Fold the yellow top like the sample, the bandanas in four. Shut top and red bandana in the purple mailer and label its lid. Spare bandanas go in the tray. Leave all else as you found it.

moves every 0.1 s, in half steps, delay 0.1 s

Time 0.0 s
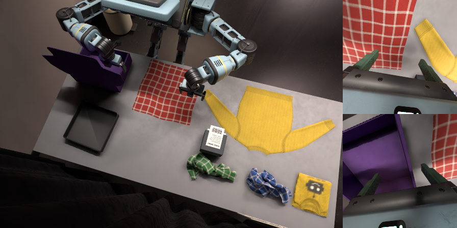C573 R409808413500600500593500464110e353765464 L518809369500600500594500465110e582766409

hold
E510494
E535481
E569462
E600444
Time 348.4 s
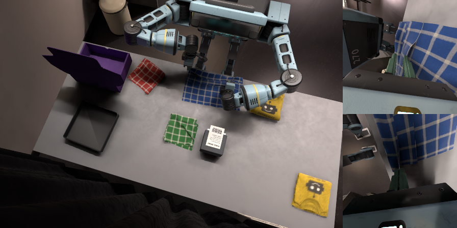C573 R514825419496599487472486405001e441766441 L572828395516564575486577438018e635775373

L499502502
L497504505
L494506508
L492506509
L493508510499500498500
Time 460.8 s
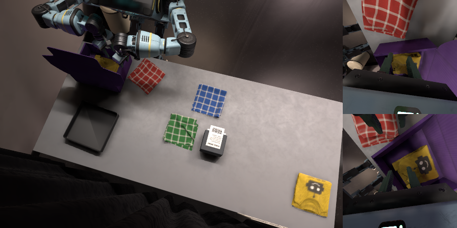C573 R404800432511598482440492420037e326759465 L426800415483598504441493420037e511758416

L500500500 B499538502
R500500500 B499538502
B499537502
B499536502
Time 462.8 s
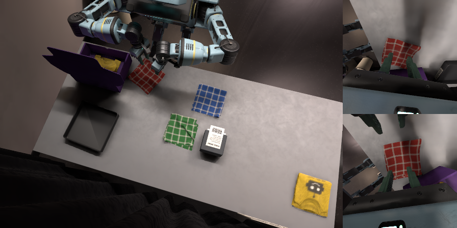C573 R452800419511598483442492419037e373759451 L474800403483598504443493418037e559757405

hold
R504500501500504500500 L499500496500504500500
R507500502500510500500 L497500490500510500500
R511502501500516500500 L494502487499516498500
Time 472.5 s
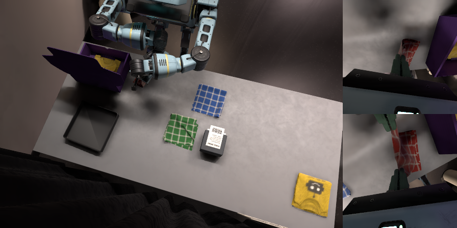C573 R466807416479597487417489554002e403751440 L452808394499598518416490554002e525768403

R491448507500486500500 L504448499500488500500
R491452507500486500500 L504450501502488499500e502468506
R493456504500488500500 L504456499502488499500
R493464504501490502500 L504464499499490498500
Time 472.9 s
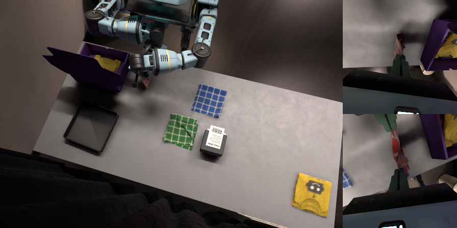C573 R464796417481597485411490545002e400746443 L453796394497598519412489545002e525762404

R494472502500494500500 L504474499499494498500
R496482501500496500500 L502482499500496500500
R498490501
L502498499500498500500
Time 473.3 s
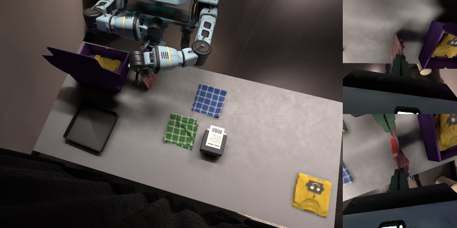C573 R463790418481597484409489541002e399743444 L453791393497598518409490541002e525758404

hold
L500500500
hold
hold
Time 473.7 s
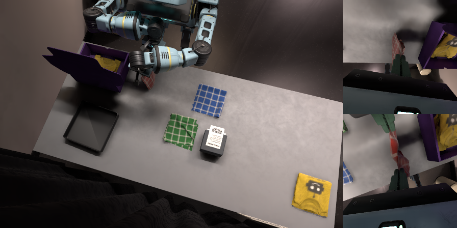C573 R463790418481597484410489541002e399743444 L453791393497598518409490541002e526758404

hold
hold
hold
hold
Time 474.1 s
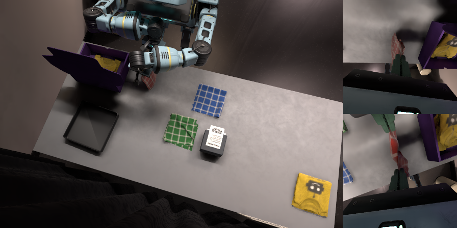C573 R463790418481597484410489541002e399743444 L453791393497598518409490541002e526758404

hold
hold
hold
hold
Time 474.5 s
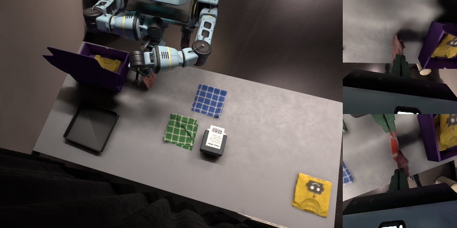C573 R463790418481597484410489541002e399743444 L453791393497598518409490541002e526758404

hold
hold
hold
R500496500 L500498500500500500507
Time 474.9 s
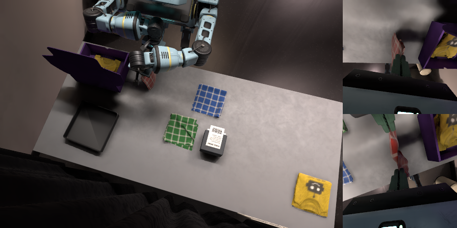C573 R463790418481597484410489541002e399743444 L453791393497598518409490541002e526758404

R500492500 L500498500500500500522
R500486500 L500496500
R500482500 L502492499500498500506
R498478501498502494500 L507482496499486502500
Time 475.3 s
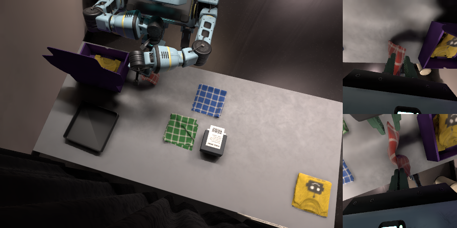C573 R463788418481597484410489541002e399742445 L453791393497598518409490541027e525758405

R496474501499504488500 L516472491497474503500
R494472500500504485500 L529464484495468504500
R492472500500504485500 L538462479495468504504
R492476500498504486500 L544468480495468504500e552480500
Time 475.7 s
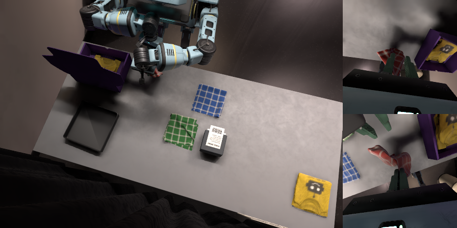C573 R462782418489598484410497544002e395741446 L458784391492599514403488523031e531756404

R492482500499504488500 L543480482497468503500e557482503
R491484498500504492500 L541490485497466505500e556492501
R491486496498504494500 L540498487498466507500
R493488496499504496500 L541500489500468506500
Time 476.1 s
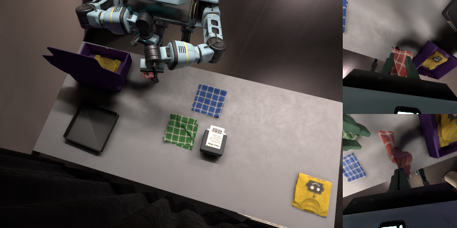C573 R460778418496599483412505546002e390741448 L467780387485598509401485499031e542752405

R493490498499504496500 L541502491500468506500
R491488496499504496500 L542502493500468506500
R491488496499504496500 L542502495500468508500
R490490494499504496500 L542504495500468506500
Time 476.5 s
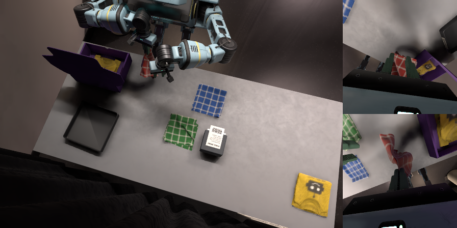C573 R458776417499598482413508549002e388741449 L476781386478598504405480475031e555754405

R492492494499504496500 L543504497498468507500
R490492492499504496500 L545504498498468507500
R490492492499504496500 L545506498500466506503e559504519
R490494492498504494500 L546508500500466506500e558504521
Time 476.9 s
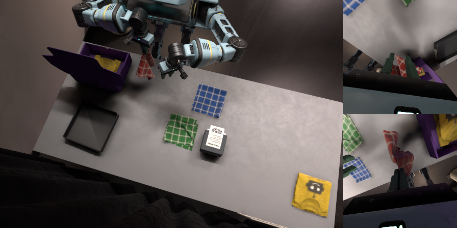C573 R456774416501598482415511552002e386741450 L486782385473596496415474453031e567756408

R490494492498504494500 L546510502500468508500e558508523
R490496492499504496500 L548512501500470506500
R492496492499504498500 L549512503500470506500
R492498492499502498500 L543514505500472506500
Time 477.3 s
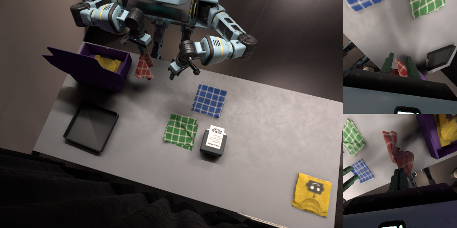C573 R454773414504598481417514554002e383741451 L496784385469595489431470435034e580758413

R492498492499502496500 L535512505499478504500
R494498493 L526510503499484502500
R497500497499502498500 L517508502501488502500
R498500499 L511504501
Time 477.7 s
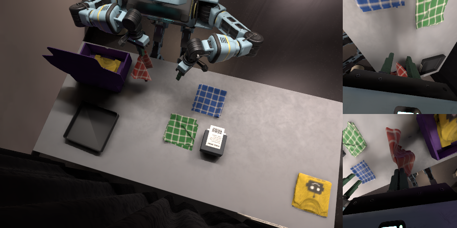C573 R453772412505598480418516555002e382742452 L503786386468593483443467425034e588761417

L504500501500498500500
L500500500
hold
hold
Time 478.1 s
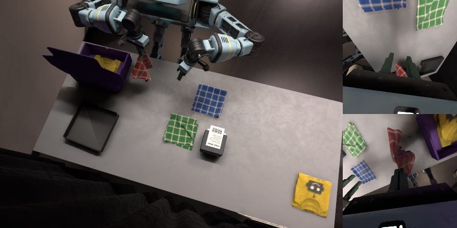C573 R452772412506598480418516556002e382742452 L503787387468593483444467424034e590761418

B499502500
B496508500
B492515500
B488522500
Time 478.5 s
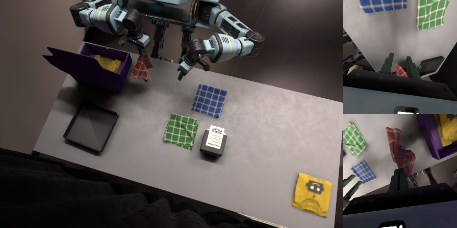C573 R454773413506598480418516556002e383742452 L505787387468593483444467424034e591761418

B486528500
B484532499
B483533499
B484531500
